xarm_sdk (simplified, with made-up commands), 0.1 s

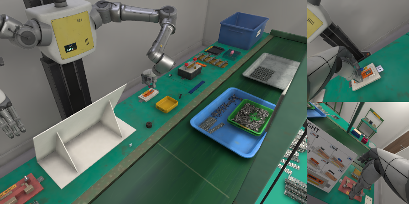R 494 -502 1049, 0 0 -100, 100 0 0, 104, tips 9 -10 133, 25 112 135, 7 113 135, -11 113 131. L 485 202 825, -4 0 -100, 100 6 -4, 0, tips 18 -41 123, 19 -60 125, 7 -47 72, -11 -45 64. Base. Camera 1193 -588 1552, -51 59 -62, 76 65 0
right.set_servo_cartesian([493.5, -501.7, 1049.2, -179.9, -0.1, 90.0])
right.set_gripper_position(850)
right.move_thumb(8.8, -10.0, 133.1)
right.move_index(24.9, 112.2, 134.9)
right.move_middle(6.5, 112.7, 135.3)
right.move_ring(-11.4, 113.1, 131.3)
left.set_servo_cartesian([484.7, 202.2, 824.7, -177.7, 0.1, 93.4])
left.set_gripper_position(0)
left.move_thumb(18.0, -40.8, 123.2)
left.move_index(19.5, -59.8, 125.1)
left.move_middle(7.3, -47.5, 71.5)
left.move_ring(-10.7, -45.1, 63.7)
base.move(0.0, 0.0, 0.0)

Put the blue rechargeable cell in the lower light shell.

right.set_servo_cartesian([493.4, -501.5, 1049.2, -179.9, -0.1, 90.0])
left.set_servo_cartesian([482.6, 191.3, 808.9, -177.9, 0.2, 89.8])
left.set_gripper_position(2)
left.move_thumb(19.0, -45.9, 121.3)
left.move_index(20.3, -54.1, 122.4)
left.move_middle(7.3, -47.7, 72.3)
left.move_ring(-10.6, -44.4, 64.5)
base.move(0.0, -0.1, 0.0)
